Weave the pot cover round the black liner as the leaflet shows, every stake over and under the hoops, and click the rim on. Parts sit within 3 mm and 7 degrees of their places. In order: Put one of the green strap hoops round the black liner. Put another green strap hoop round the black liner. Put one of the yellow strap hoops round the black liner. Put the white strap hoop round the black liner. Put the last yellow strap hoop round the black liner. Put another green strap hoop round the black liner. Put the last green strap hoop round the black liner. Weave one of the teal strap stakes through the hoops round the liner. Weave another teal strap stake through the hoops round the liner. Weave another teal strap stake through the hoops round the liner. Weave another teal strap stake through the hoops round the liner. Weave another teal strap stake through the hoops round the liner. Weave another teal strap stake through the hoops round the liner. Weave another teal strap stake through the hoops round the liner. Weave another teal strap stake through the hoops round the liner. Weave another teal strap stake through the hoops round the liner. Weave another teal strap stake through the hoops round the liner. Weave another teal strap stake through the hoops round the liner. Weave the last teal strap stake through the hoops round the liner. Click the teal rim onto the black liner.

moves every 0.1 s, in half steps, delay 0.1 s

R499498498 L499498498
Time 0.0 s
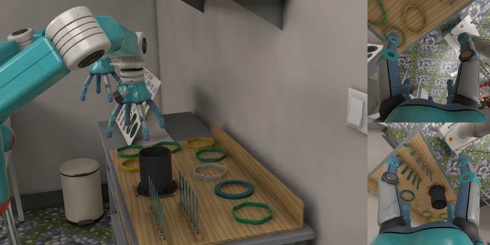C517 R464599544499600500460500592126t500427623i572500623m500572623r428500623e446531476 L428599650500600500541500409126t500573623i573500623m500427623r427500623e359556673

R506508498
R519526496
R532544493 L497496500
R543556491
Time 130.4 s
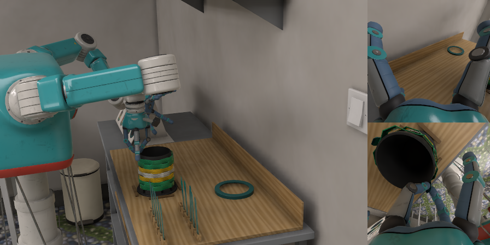C517 R457636608498600501400498494001t500494623i579500620m500508623r421500620e480562541 L480625682588514455477430432126t500594609i592500611m500406610r405500609e395570746

Rt500493500i511500493m500506500r489500493
Ri511500493r489500493
Ri508500494r490500493
Ri506500496r493500494
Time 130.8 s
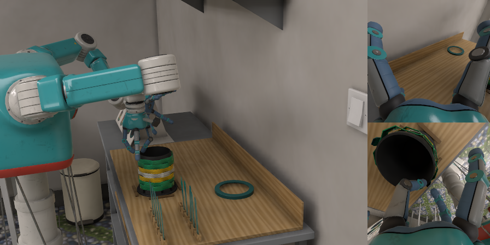C517 R457636608498600501400498494016t500485623i588500615m500514623r412500615e480562541 L480625682588514455477430432126t500594609i592500611m500406610r405500609e395570746

Ri505500496r494500495
Ri505500497
hold
hold
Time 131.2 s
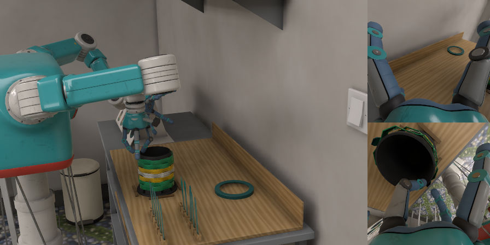C517 R457636608498600501400498494017t500485623i595500610m500515623r405500609e480562541 L480625682588514455477430432126t500594609i592500611m500406610r405500609e395570746

R499476498
R500458490
R507466462499496498500
R515484432499492498500
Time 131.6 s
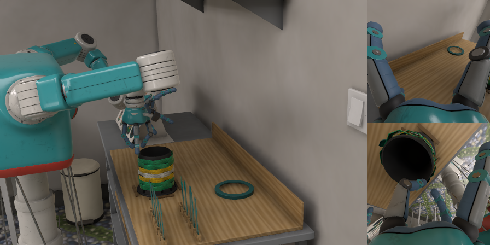C517 R457630606498600501400498493017t500485623i596500609m500515623r404500609e479560540 L480625682588514455477430432126t500594609i592500611m500406610r405500609e395570746

R521496410500492500500
R524504401500492500500e469490391
R522506399499492498500e460492392
R522504399499490498500e450496392
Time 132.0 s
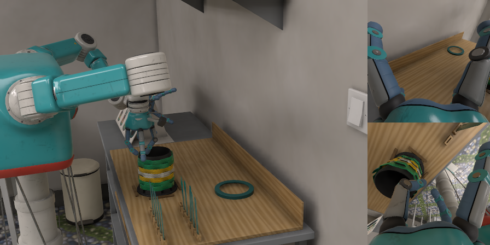C517 R462630586499600501401499487017t500485623i596500609m500515623r404500609e474558520 L480625682588514455477430432126t500594609i592500611m500406610r405500609e395570746

R522504399499490498500
R524506401499492498500
R519508411499492498500
R515512427499494498500
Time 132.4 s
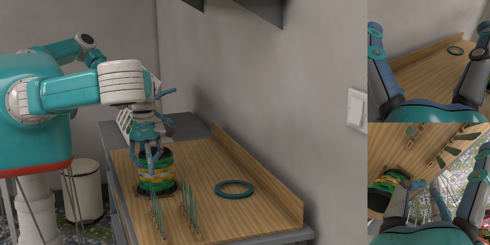C517 R467632564500600501402500481017t500485623i596500609m500515623r404500609e461557497 L480625682588514455477430432126t500594609i592500611m500406610r405500609e395570746

R511522454499496498500
R507532480
R502536493
R499534498
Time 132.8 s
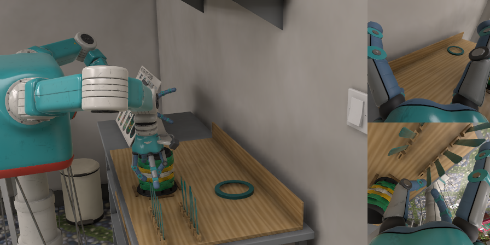C517 R469639556500600500403500478017t500485623i596500609m500515623r404500609e454560489 L480625682588514455477430432126t500594609i592500611m500406610r405500609e395570746

R497520500500500500500
R498504501
hold
hold
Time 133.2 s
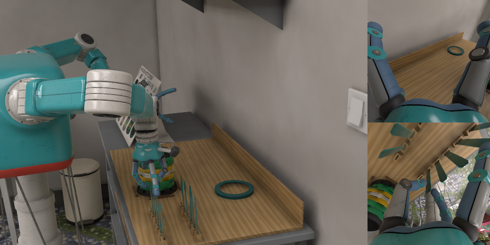C517 R469642556500600500403500478017t500485623i596500609m500515623r404500609e455561490 L480625682588514455477430432126t500594609i592500611m500406610r405500609e395570746

R498498501t500503500m500496500
R497498502t500504500m500495500
hold
Rt500504500m500495500
Rt500504500m500495500
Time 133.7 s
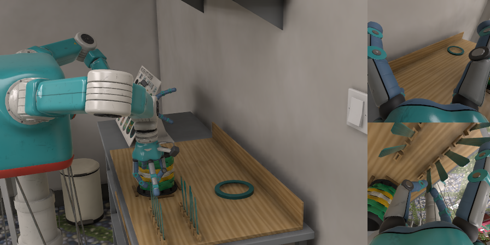C517 R468642556500600500403500478010t500488623i596500609m500511623r404500609e456561490 L480625682588514455477430432126t500594609i592500611m500406610r405500609e395570746

Rt500504500m500495500
Rt500504501m500494500
R498494501t500504500
R498476501t500505500
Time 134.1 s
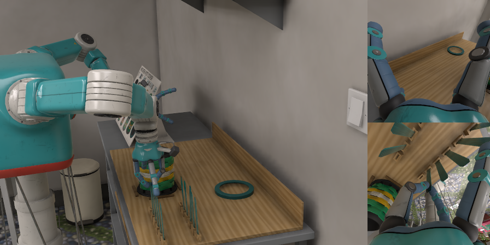C517 R468642556500600500403500478000t500493624i596500609m500506624r404500609e456561490 L480625682588514455477430432126t500594609i592500611m500406610r405500609e395570746

R498454501500498500500t500503498i499500501m500494497r500500501
R499440508500488500500t500505496i495500504m500490493r503500503e492472503
R499436518500476500500m500489493r505500504e500472510
R501442534500462500500t500507496i495500504m500489494r507500506e515478524
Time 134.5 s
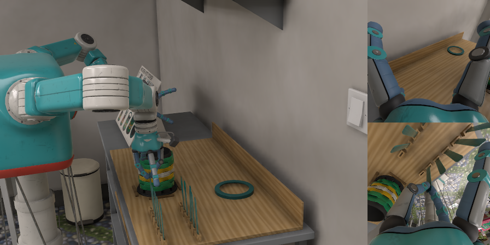C517 R468634557500600500403500474000t500494623i595500609m500505624r404500609e454557490 L480625682588514455477430432126t500594609i592500611m500406610r405500609e395570746

R502452546500450500500i495500504m500490495r505500504
R501454549498444501500i495500504r503500502
R500454550498442501500t500507497i494500504
R500454550500442500500i494500504r501500501
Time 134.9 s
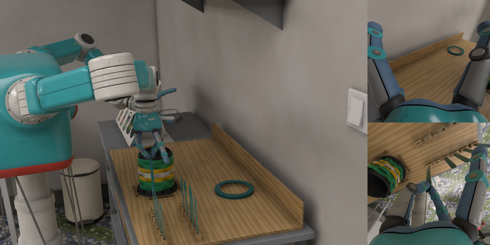C517 R469623566500600500418500442000t500494623i589500614m500504624r412500615e459553496 L480625682588514455477430432126t500594609i592500611m500406610r405500609e395570746

R501454549500442500500i495500503r503500502
R502454550500444500500i495500503
R501454552500444500500r502500501
R501456552500442500500i497500502m500489494r501500501e520482547
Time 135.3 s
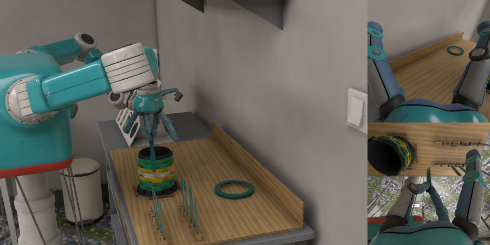C517 R470612579500600500456500410000t500494623i583500618m500505624r415500617e467550509 L480625682588514455477430432126t500594609i592500611m500406610r405500609e395570746

R501460552502442499500i497500501r502500501
R501472552502448499500
R501486549500454500500r500500499
R501504534500468500500r501500500
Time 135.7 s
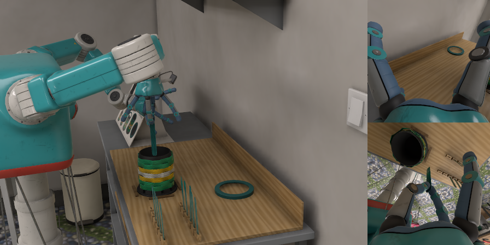C517 R471605589500600500492500400000t500494623i579500620m500505624r417500618e470548517 L480625682588514455477430432126t500594609i592500611m500406610r405500609e395570746

R499514516500486500500r502500501
R498510504502496499500r504500502
hold
R497498500500500500500
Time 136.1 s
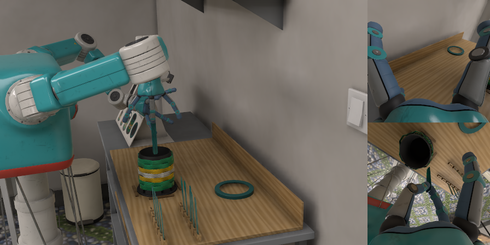C517 R471607594500600500507500400000t500494623i579500620m500505624r418500619e473550522 L480625682588514455477430432126t500594609i592500611m500406610r405500609e395570746

hold
R500500500
R501508504498502501500
R500518510497502502500
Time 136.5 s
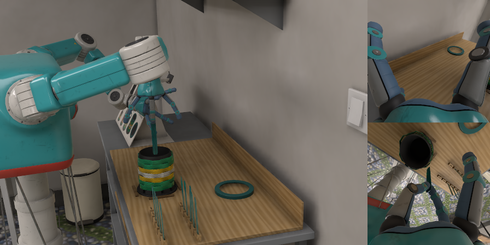C517 R471607594500600500507500400000t500494623i579500620m500505624r420500620e473550522 L480625682588514455477430432126t500594609i592500611m500406610r405500609e395570746

R500520510497502502500
R500522503
R499524498497500500500
R497528500494500499500
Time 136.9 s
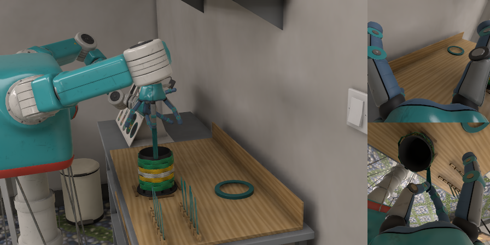C517 R472613596498600498506498400000t500494623i579500620m500505624r420500620e475553525 L480625682588514455477430432126t500594609i592500611m500406610r405500609e395570746

R498530501500500500500
R500530500506500501500
R499530498502500499500
R497530500496500498500
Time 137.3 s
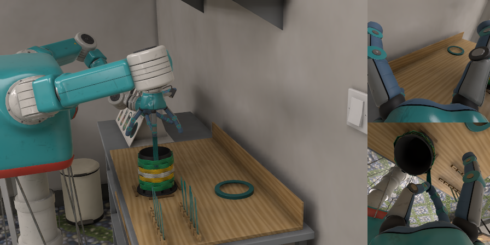C517 R472619596498600498506498400000t500494623i579500620m500505624r420500620e476556525 L480625682588514455477430432126t500594609i592500611m500406610r405500609e395570746

R498530501499500498500
R499530498504500499500
R498530497503500500500e503514500
R499530498496500501500e505510514
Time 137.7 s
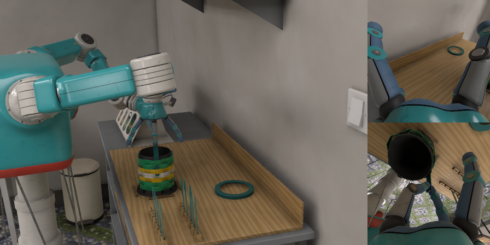C517 R472627596499600498506498400000t500494623i579500620m500505624r420500620e477560526 L480625682588514455477430432126t500594609i592500611m500406610r405500609e395570746

R500530503498500501500
R500528500504500499500
R499520496
R499510498
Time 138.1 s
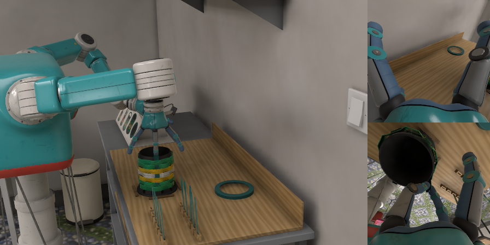C517 R472634596498600498506498400000t500494623i579500620m500505624r420500620e478563527 L480625682588514455477430432126t500594609i592500611m500406610r405500609e395570746

R497502502
hold
R499498498
hold
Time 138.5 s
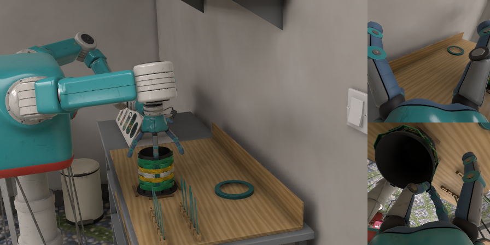C517 R472635596498600498506499400000t500494623i579500620m500505624r420500620e478564527 L480625682588514455477430432126t500594609i592500611m500406610r405500609e395570746

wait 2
Rt500504498m500495497
Rt500499500m500499500
Rt500498500m500502500
Rt500497500m500503500
Rt500496500m500504499
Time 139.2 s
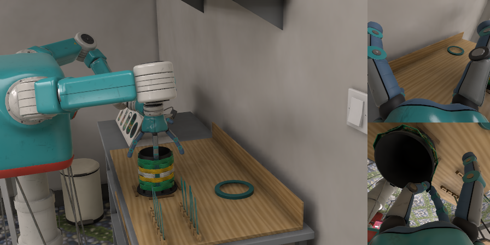C517 R472635596499600498506499400000t500493623i579500620m500506624r420500620e478564527 L480625682588514455477430432126t500594609i592500611m500406610r405500609e395570746

Rt500492500i505500497m500508499r495500497
Rt500492500i509500495m500509500r490500494
Rt500495500i510500494m500507500r487500492
Ri512500492r489500492
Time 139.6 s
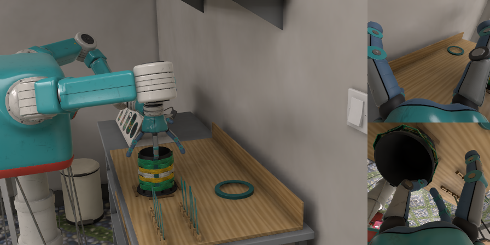C517 R472636596498600498506499400014t500485623i584500617m500513623r415500617e478564527 L480625682588514455477430432126t500594609i592500611m500406610r405500609e395570746

Ri509500493m500501500r492500494
hold
Ri504500497
Rr499500499
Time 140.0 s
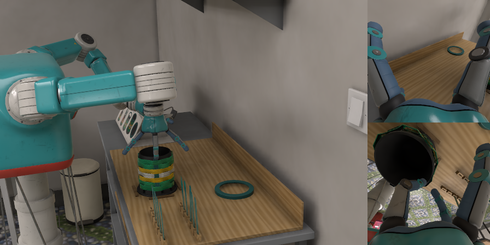C517 R472636596498600498506499400017t500484624i595500609m500515623r405500609e478564527 L480625682588514455477430432126t500594609i592500611m500406610r405500609e395570746

Rr499500499
hold
R499486498
R499464498500502500500
R503458488500514500500
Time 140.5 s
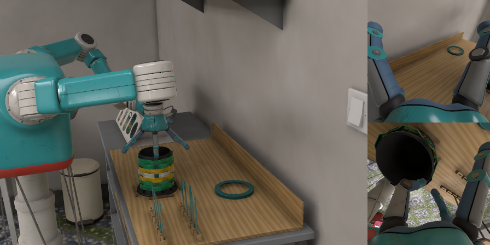C517 R472634596498600499506499400017t500484624i596500609m500515623r404500609e478563526 L480625682588514455477430432126t500594609i592500611m500406610r405500609e395570746

R515474469500534500500
R524492455500552500500
R526500448502560499500
R528504447502562499500
